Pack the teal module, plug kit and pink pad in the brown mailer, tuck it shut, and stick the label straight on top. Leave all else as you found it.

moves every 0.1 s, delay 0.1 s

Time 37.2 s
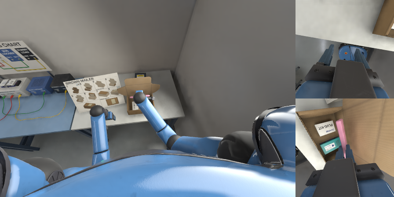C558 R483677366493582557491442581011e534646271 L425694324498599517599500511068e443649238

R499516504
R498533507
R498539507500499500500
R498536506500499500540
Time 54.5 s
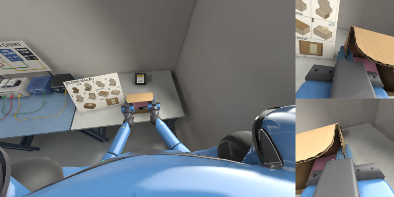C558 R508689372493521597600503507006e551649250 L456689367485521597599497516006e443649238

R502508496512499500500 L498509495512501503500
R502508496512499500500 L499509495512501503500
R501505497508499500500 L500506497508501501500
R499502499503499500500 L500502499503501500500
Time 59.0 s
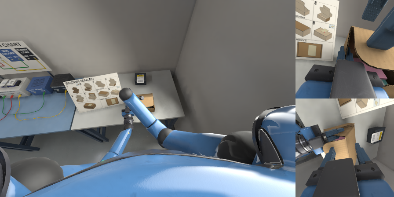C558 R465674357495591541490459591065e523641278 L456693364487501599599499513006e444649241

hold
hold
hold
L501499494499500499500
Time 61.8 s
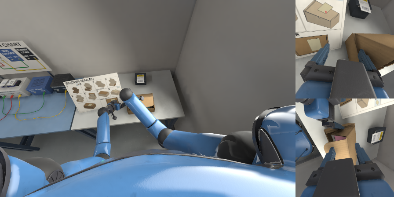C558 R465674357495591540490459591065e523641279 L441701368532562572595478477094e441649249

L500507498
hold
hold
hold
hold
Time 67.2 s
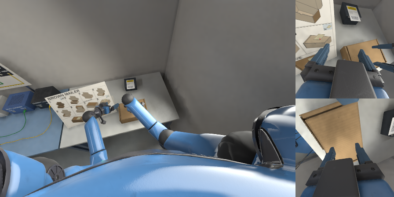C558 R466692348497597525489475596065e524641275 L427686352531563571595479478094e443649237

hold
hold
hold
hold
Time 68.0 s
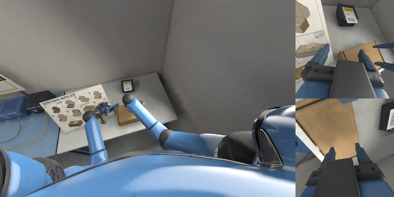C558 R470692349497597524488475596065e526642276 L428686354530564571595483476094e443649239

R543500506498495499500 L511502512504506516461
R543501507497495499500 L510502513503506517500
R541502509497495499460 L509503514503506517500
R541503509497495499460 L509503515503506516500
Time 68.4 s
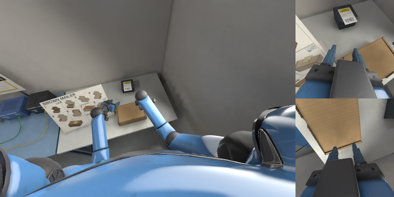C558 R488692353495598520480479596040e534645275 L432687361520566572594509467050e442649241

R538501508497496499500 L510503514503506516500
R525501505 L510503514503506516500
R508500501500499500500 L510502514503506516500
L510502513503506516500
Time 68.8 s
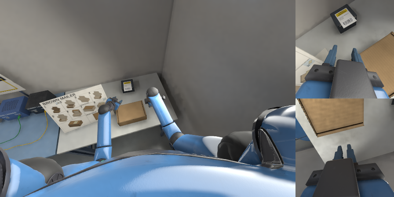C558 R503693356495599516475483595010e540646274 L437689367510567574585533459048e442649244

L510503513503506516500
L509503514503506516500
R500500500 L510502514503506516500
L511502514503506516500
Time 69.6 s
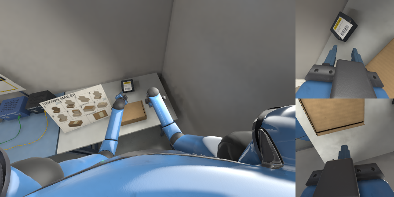C558 R504693356495599516474483595000e540646274 L446691379492560580550572451048e444648253

L510501514503506516500
L510502515503506516500
L510503517503506515500
L507508524502505513500
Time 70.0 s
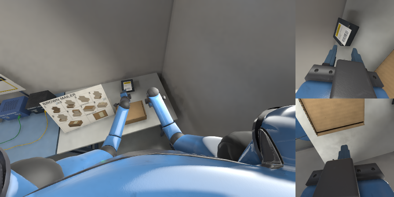C558 R504693356495599516474483595000e540646274 L450692386486554583526583451048e447647259

L503512529502504510500
L501509520501502506500
hold
hold
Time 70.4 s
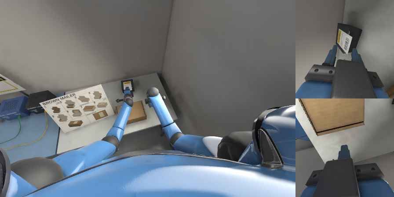C558 R504693356495599516474483595000e540646274 L452696396483549586509587452048e449643271

hold
hold
hold
L498504506
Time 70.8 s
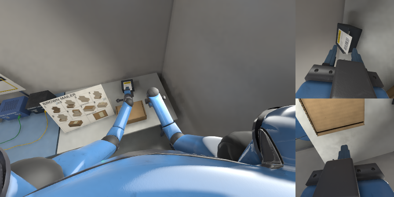C558 R504693356495599516474483595000e540646274 L453696396483549586509587452048e449643271

L497508512
L497509514
L497509513500500500460
L497507510500500500460
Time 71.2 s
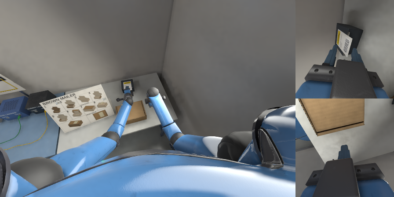C558 R504693356495599516474483595000e540646274 L452699400483549586509587452048e449641276

L499505507500501500460
L500502504
L500500501
L500499500500500500465
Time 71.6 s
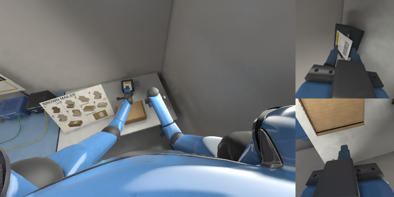C558 R504693356495599516474483595000e540646274 L451701404483549586509587452035e450638282

hold
hold
L499502502
hold
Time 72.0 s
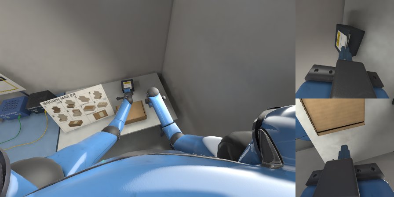C558 R504693356495598517474483595000e540646275 L451700404483548586509588453000e450638282

hold
L499493498
L500481494
L501469491499499500500
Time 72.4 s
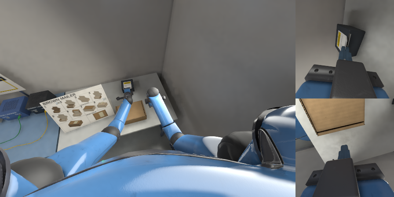C558 R504693356495599516474483595000e540646274 L451699404483548586509588453000e449639280

L503459488
L507460477502500500500
L510466466505499501500
L512476458507498502500
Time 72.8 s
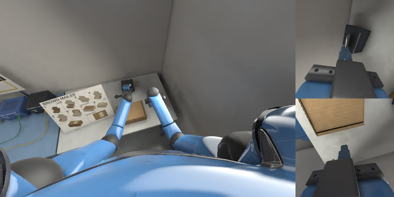C558 R504693356495599516474483595000e540646274 L452683397483548586509588453000e449644269

L514484454508498502500
L514491451508498502500
L514495450508498502500
L515500450508499502500
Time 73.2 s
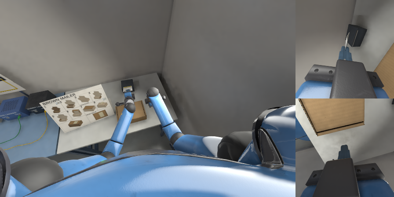C558 R504693356495599516474483595000e540646274 L457676380480539590508592461000e446649248

L515506451508499502500
L514512452508498502500
L514516453508498501500
L514518454508499501500
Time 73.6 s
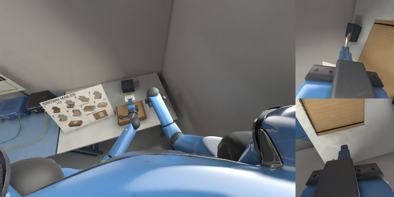C558 R504693356495599516474483595000e540646274 L464678356476527593506596473000e440649233

L513516457507499502500
L508510473505499501500
L503504491
hold
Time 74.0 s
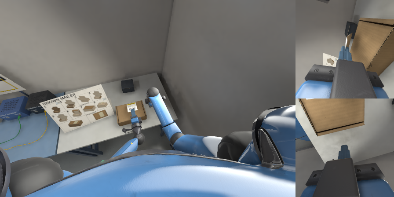C558 R504693356495599516474483595000e540646274 L469684339474518595505598483000e433648228

hold
hold
hold
L501500499
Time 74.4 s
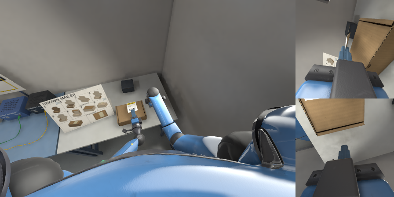C558 R504693356495599516474483595000e540646274 L469684339474518595505598483000e433648228

hold
L501500500
hold
hold
L500500500
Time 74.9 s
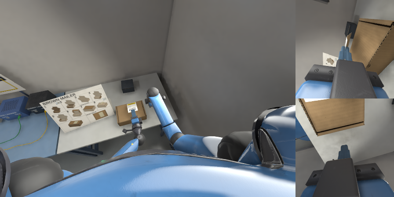C558 R504693356495599516474483595000e540646274 L470684339474518595505598483000e433648228

L500505499
L500515498
L501520498
L501521498500499500500
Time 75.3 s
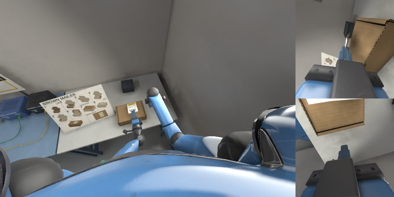C558 R504693356495599516474483595000e540646274 L470689339474517595505598483000e434648229

L501519497500499500514
L501516497500500500509
L500511497
hold
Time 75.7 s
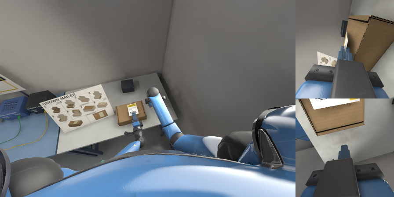C558 R504693356495599516474483595000e540646274 L470696337473517595505599483011e436649231

L500501499
hold
hold
hold
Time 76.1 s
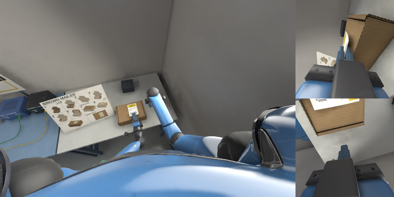C558 R504693356495599516474483595000e540646274 L470697337473517595505598483008e436649232

hold
L502498493499502500500
L502496487497505499500
L496492483496504498500
L486487481494501498500
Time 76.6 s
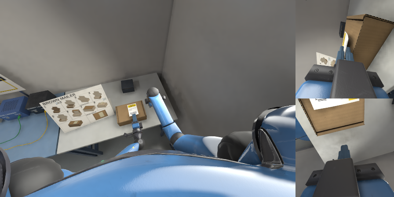C558 R504693356495599516474483595000e540646274 L470696333478521595505598480008e433648229

L473482481492498498500
R497500499 L461480481490496498500
R482500496498500499500 L454487481488496498500
R467499493496500499500 L452496481487498497500
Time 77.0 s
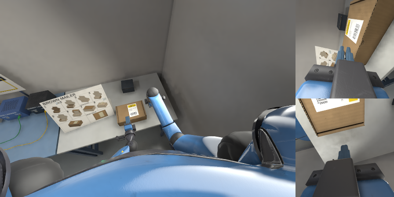C558 R502693355495599516474483595000e540646274 L457689325476534591509594467008e423644216

R463499492496500499500 L455505482487499497500
R465500492497499499500 L461512483488500497500
R465500492496499499500 L472511487492500498500
R462500491495500499500 L488504494497500499500
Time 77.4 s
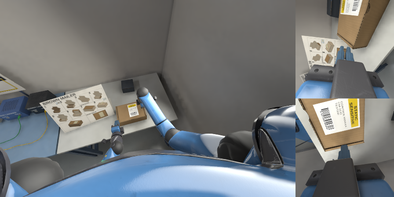C558 R488693352497599511473488596000e533643279 L440691318476551583514586451008e429638197

R459500491495500499500
R458500491496499499500 L499500501
R468506493497499499500
R485517496
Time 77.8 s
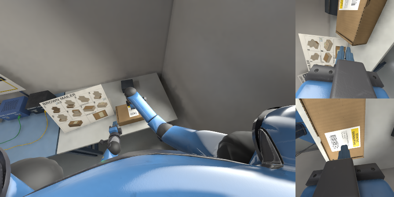C558 R469694348499600504472496596000e522638284 L437692317477553582514585449008e432637194

R497521498
R502517500
R502511500
hold
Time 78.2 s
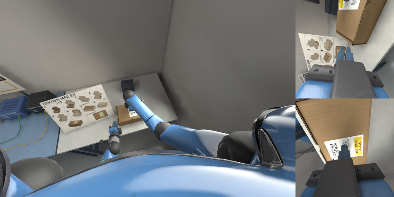C558 R467701348500600503472497596000e520637286 L437692317477553582515585449008e433637195

R501500500
R502490500
R501485500500500500540
R501490500500500500540
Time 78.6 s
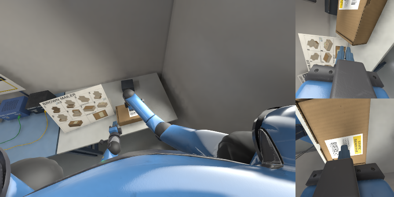C558 R467698347499600503472497596000e520637285 L437692317477553581515585449008e433637194

R501497499500500500540
R500499499500500500540
R500500500500500500540
R500500501500500500540
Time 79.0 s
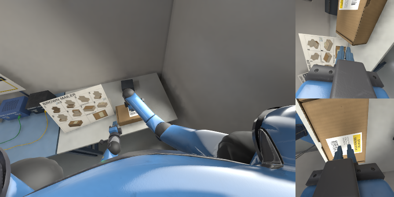C558 R467697347499600503472497596025e520637286 L437692317477553582514585449008e432637195

R500500501500500500538
hold
hold
hold
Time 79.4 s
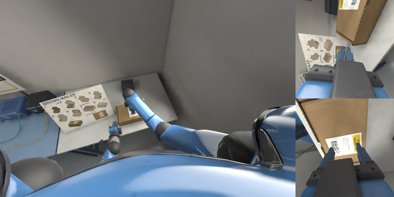C558 R467697347499600503472497596070e520637285 L437692317477553581515585449008e433637194

hold
hold
L500500500
hold
R500500500
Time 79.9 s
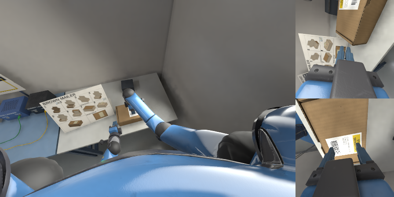C558 R467697347499600503472497596070e520637286 L437692317477553582515585449008e433637194

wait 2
R500506500498500500500
R500511500496500499500
R500512500
R500510500
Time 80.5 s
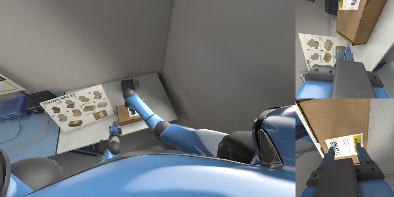C558 R467699348500600500472500596070e519636287 L437692317477553582514585449008e432637195

hold
R501506499
hold
hold
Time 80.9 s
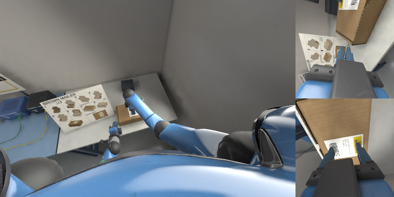C558 R467700349500600501472499596070e519636288 L437692317477553582514585449008e432637195

R506487497500500500500 L500500501500500500540
R513470495502500501500 L500500501500500500540
R526469491506500502500 L500500500500500500540
R539480484511500503500 L501499499500500500540
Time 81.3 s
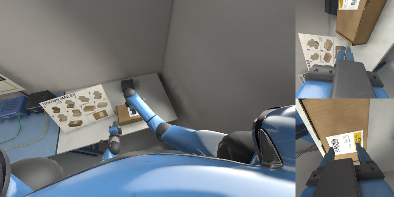C558 R470694347499600503472497596070e522638284 L437692316477553582514585449015e433637194

R546487481513500503500 L501499498500500500540
R546488482513501504500
R545489483513500504500
R542490485513500503500
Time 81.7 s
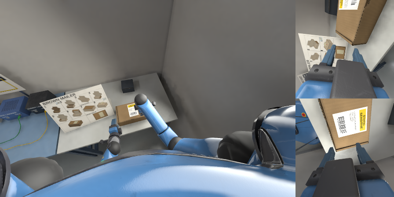C558 R487687340493598521473478594070e539647266 L437692317477553582515585449064e432637195

R526493491508500501500
R509497497
hold
hold
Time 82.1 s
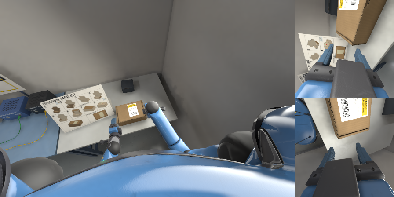C558 R499684336490594533474466590070e548649254 L437692317477553582515585449070e432637195

R500500500
hold
R501500499
R501500499
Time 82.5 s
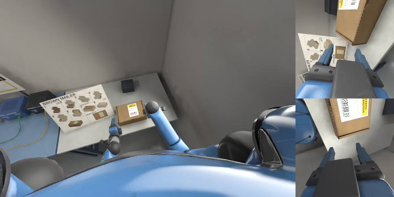C558 R499684336491594532474466591070e549649253 L437692316477553581515585449070e433637194

hold
hold
hold
hold
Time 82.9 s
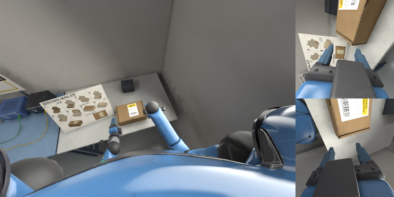C558 R499684335491594532474466591070e549649253 L437692316477553582515585449070e432637194

hold
hold
hold
hold
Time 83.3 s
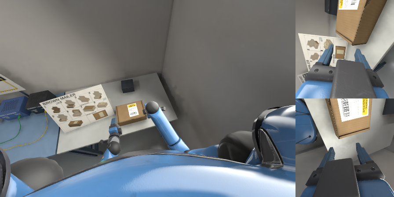C558 R499684335491594532474466591070e549649253 L437692316477553582515585449070e432637194

hold
hold
hold
